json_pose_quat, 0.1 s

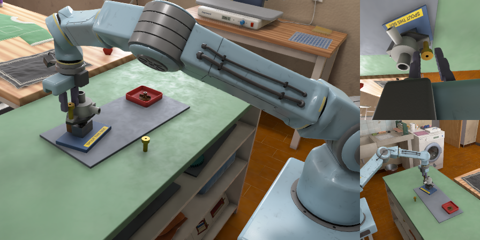R 706 121 136, 0 0 -100, -12 99 0, 28. Base. Camera 72 658 586, 43 -74 -52, -84 -54 9
{"arm": {"position": [0.706, 0.121, 0.136], "rotation": [0.002, -0.059, 0.998, 0.000], "gripper": 0.028}, "base": [0.000, 0.000, 0.000]}

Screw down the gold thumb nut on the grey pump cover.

{"arm": {"position": [0.712, 0.124, 0.136], "rotation": [0.002, -0.282, 0.959, 0.000]}}
